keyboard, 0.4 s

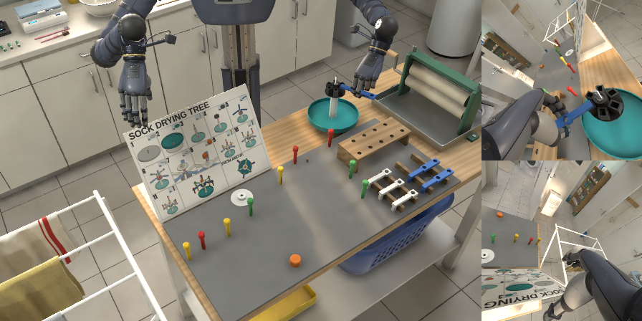R -306 789 1004, 0 100 0, -2 0 -100, 96, tips 15 -12 123, 21 106 124, 4 106 125, -13 107 122, -28 104 102. L 359 957 1270, -1 100 0, 58 1 82, 16, tips 15 -31 124, 24 -61 125, 6 -62 125, -10 -42 56, -22 -41 51. Base. Camera 1984, -4 71 71, 100 5 0

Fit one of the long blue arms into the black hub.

L> d10 w16 q12 x15
